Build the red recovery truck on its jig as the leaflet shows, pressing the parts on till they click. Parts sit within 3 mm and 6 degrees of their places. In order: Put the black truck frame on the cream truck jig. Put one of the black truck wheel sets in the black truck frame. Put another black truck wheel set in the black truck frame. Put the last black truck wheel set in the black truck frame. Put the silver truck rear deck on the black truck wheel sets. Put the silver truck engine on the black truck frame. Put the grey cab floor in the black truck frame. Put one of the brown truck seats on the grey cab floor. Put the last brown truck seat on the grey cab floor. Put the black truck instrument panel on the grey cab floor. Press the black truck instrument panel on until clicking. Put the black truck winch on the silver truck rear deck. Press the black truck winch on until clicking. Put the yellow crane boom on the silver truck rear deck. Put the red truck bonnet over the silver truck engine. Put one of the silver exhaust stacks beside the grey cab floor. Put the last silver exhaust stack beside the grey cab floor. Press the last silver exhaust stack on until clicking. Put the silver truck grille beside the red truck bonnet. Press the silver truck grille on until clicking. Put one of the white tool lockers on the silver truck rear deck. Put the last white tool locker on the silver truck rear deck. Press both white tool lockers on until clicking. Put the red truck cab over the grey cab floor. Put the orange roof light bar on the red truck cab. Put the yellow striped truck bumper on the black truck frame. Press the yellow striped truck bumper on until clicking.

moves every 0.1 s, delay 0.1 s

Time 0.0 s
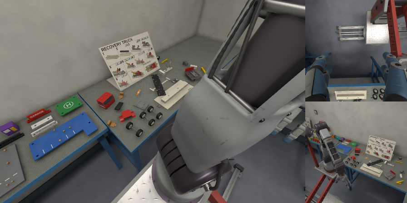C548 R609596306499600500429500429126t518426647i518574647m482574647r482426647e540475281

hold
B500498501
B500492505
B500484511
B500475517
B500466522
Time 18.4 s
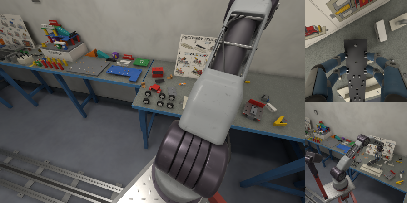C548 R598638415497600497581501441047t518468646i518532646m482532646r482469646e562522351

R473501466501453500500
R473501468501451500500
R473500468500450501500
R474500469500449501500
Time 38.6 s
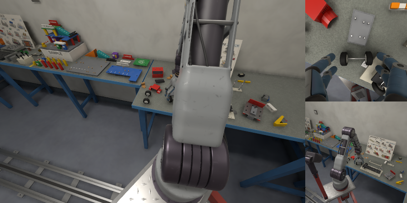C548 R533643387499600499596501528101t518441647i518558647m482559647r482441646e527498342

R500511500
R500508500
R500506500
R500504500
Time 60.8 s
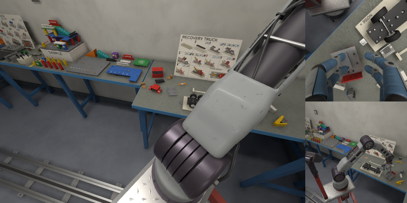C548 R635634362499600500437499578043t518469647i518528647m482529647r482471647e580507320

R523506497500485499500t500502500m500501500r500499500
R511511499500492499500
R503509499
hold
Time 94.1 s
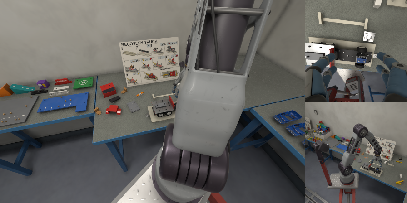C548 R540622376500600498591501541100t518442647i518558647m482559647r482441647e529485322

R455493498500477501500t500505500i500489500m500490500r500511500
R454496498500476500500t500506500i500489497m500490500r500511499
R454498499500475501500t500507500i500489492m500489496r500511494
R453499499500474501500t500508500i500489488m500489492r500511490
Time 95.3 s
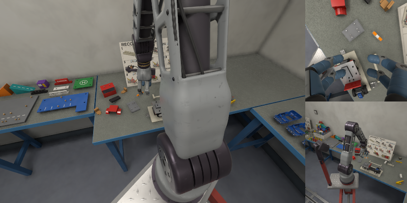C548 R485621374501600499506501600051t518465635i518533632m482533632r482467632e503483319

R462523499500476501500t500499501i500501500m500500499r500499500
R468532499500476501500t500500499i500499500r500500499
R476538499500477501500t500501497i500502501m500502501r500498501
R483540499500480500500i500501500
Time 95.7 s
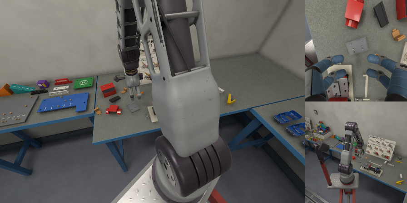C548 R470631373500600499472501596050t518466634i518532632m482532631r482468631e493489325

R488539500500482500500i500501500
R493534499501487501500
R497527500501493501500
R499516499500497500500
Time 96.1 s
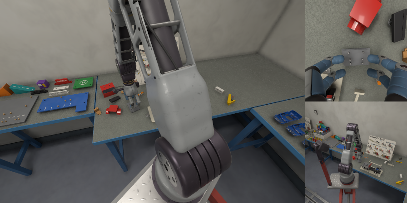C548 R466646373500600499452501588049t518467632i518533632m482533632r482467632e485498335

R499507500500499500500
hold
hold
hold
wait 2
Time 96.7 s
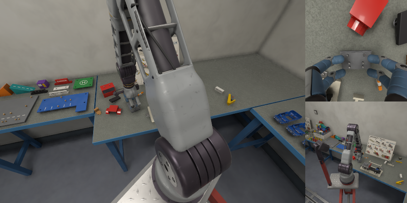C548 R466649373500600499451501587049t518467632i518533632m482533632r482467632e484501338

hold
R501502500
R501504501
R501508500
R500509500
R500510500
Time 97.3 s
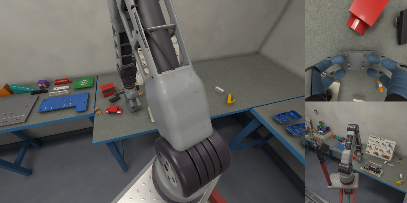C548 R466651373500600499451501587049t518467632i518533632m482533632r482467632e484502339

R500508500
R500505500
R500503500
hold
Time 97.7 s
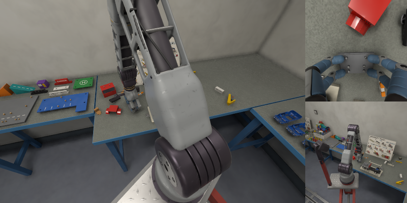C548 R466653373500600499451501587049t518467632i518533632m482533632r482467632e483504341

hold
Rt500502498i500498498m500499498r500502498
Rt500505498i500495498m500495498r500505498
Ri500495499r500505499
Rt500498501i500498500m500495500r500505500
Ri500501500m500495500r500505500
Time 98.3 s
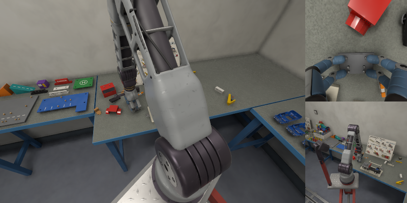C548 R466654373500600499451501587045t518470631i518531630m482529630r482470630e482504341

Rm500495500r500505500
Rt500501499i500498499m500499499r500502499
Rt500503499i500494498m500496498r500505498
Rt500504499i500493498m500495498r500506498
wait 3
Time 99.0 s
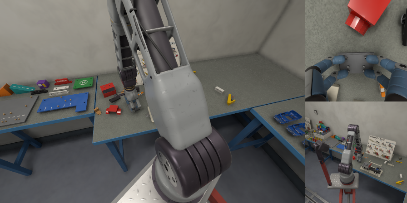C548 R466653374500600499451501587044t518469631i518529630m482526630r482473630e483504341

R500493500
R500484500500502500500
R502473500500511500500r500505498
R504468500500521500500
R508462499500532500500
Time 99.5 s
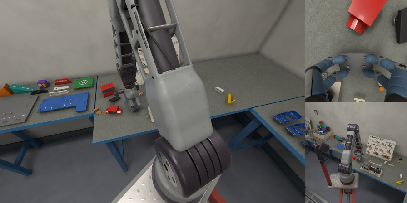C548 R466648373500600499456501590043t518470631i518529630m482526630r482473631e484500337

R511459499500539500500
R516459499500544500500i500496499
R522464499499546500500
R529472498499548500500
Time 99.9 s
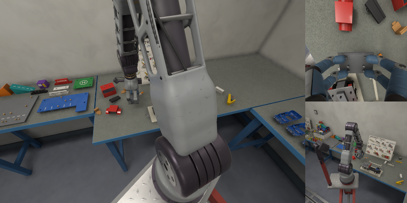C548 R471632373500600500505500600043t518470631i518529630m482526630r482473631e492490327

R534480498500548500500
R536487498500547499500
R538492498500547499500t500502499
R538496498500547500500
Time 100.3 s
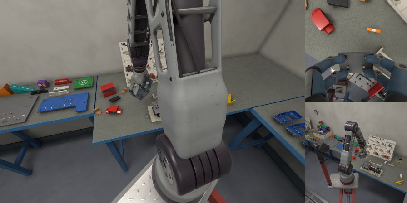C548 R483623372500600499566501575043t518470631i518529630m482526630r482473631e501484320

R538498497500548500500
R538499497499547500500
R538500497499547499500
R539500497500547499500
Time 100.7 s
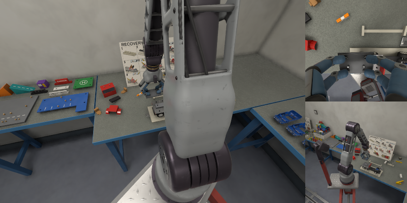C548 R498622371499600499598501519043t518470631i518529630m482526630r482473631e509482318

R539500498500547499500
R541500498500547499500
R542501497500548499500
R544501496500548499500
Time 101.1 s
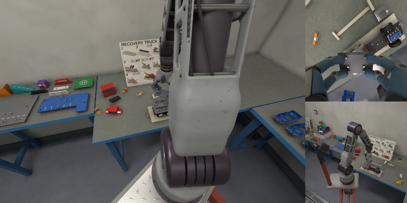C548 R514622370499600499589500454043t518470631i518529630m482526630r482473631e516481317

R545504496500547499500
R539516497500543499500
R530528498500536500500
R516536499500522500500
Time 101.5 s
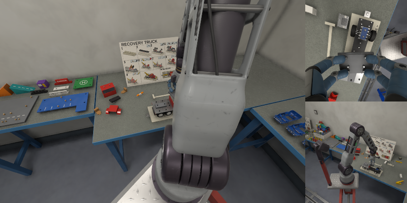C548 R531625368500600499543500410043t518470631i518529630m482526630r482473631e524482319

R506537499500509499500
R500531500
R500522500
R500511500
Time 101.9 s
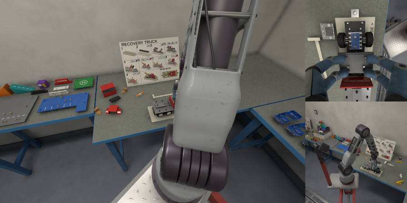C548 R536639368500600499524499403043t518470631i518529630m482526630r482473631e528490331

hold
hold
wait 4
R499501500
R499503500
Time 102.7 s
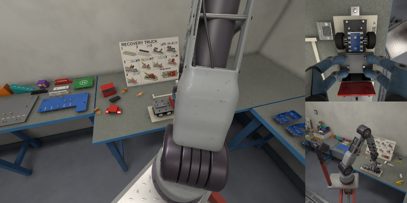C548 R536641368500600499524499403043t518470631i518529630m482526630r482473631e529491333

R500506499
R500508499
R500506500
R500504500
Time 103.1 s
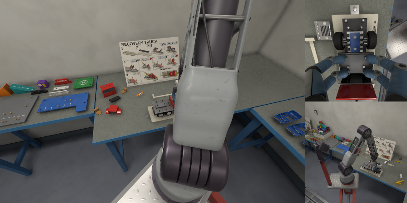C548 R535643368500600499524499403043t518470631i518529630m482526630r482473630e529493335

hold
hold
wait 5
R500504500
R500506500
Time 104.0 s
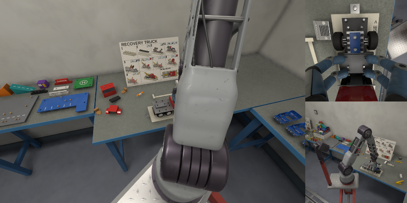C548 R535644368500600499525499403043t518470631i518529630m482526630r482473630e529493336

R500508500
R500510500
R500512499
R499512499
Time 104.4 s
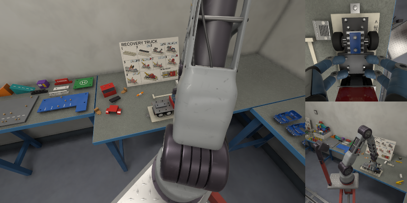C548 R535645368500600500524500403043t518470630i518529629m482527629r482473629e529494337

R499512499
R500512499499500501500
R500512499
hold
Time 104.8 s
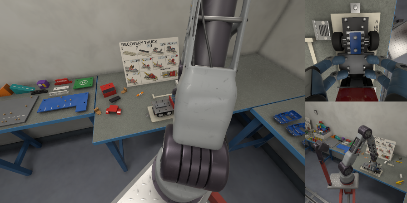C547 R535645368500600500524500403044t518470629i518530628m482527628r482473628e529494337

hold
R499506499t500501501i500497500m500497500r500502500
R500502499t500500501i500499500m500499500r500501500
R500501499t500499500i500501500m500501500r500499500
Ri500501501
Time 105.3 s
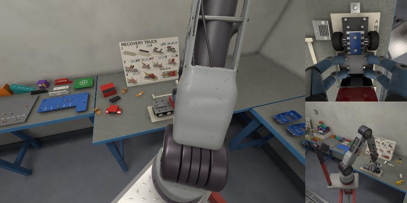C548 R536645368500600499525500403044t518469629i518529628m482527628r482473629e529494336

Rt500498500i500502502m500502500r500499500
R500500500i500502503m500502500r500498500
R500493501t500497502i500502503m500502500r500497500
R499484503
R498473509t500499501i500500501m500503502r500497502
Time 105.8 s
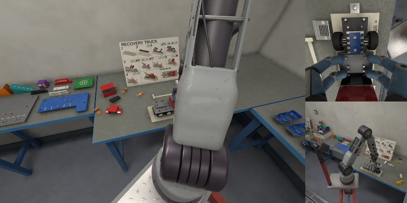C548 R535643368499600499524499403049t518467630i518532631m482529628r482471628e529493336

R496465516t500501501i500500499m500503503r500497503
R494455524i500500499
R493448528t500501501i500501500m500502502
R493445530
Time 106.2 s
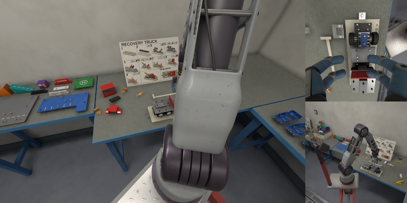C548 R534628375499600499525499403049t518467631i518532631m482532631r482467631e526487327

R493446529r500500501
R494453525
R495461520
R496475515
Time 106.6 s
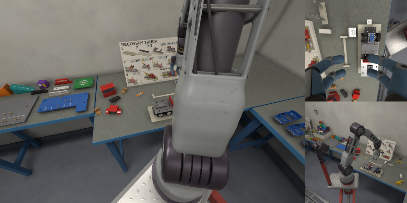C548 R531608386499600499525499403050t518467632i518533632m482533632r482467632e523482318

R498486511
R499495506
hold
hold
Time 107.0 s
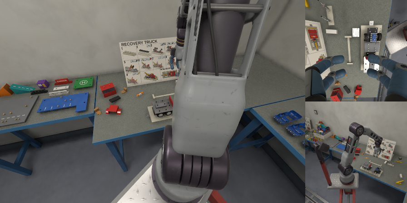C548 R530602390499600499525499403050t518467632i518533632m482533632r482467632e522481317

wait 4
R500502500
R499507501e498506501
R499514501e496513502
R499521501e495519503
R500526500e496521505
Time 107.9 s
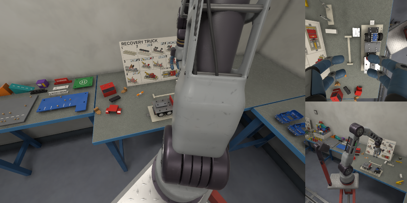C548 R531603389499600499525499403050t518467632i518533632m482533632r482467632e522481317

R499527501e496522505
R500524500e496521503
R500521500e496520501
R501521500e496520501
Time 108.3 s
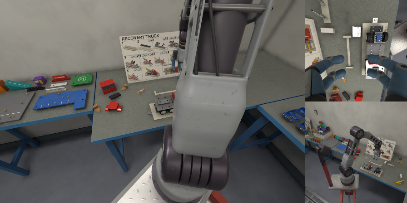C548 R533604387499600499525499403050t518467632i518533632m482533632r482467632e523481316

R500523500e497521502
R501522499e497521501
R500522499e497521500
R501522499e497521500
